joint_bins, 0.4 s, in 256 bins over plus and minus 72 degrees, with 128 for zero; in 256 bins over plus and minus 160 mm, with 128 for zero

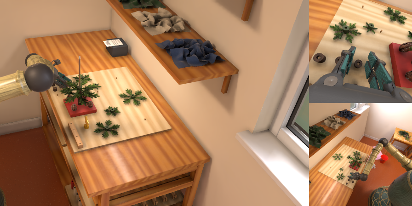R joints 109 0 70 110 -124 -75 -70, 659 270 864, 70 12 -71, 17 -99 0, 38. Torso joints 515. Camera 699 -1456 2084, 21 77 -61, 98 -18 12

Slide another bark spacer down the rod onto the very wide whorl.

128 128 128 128 128 128 128 0 128
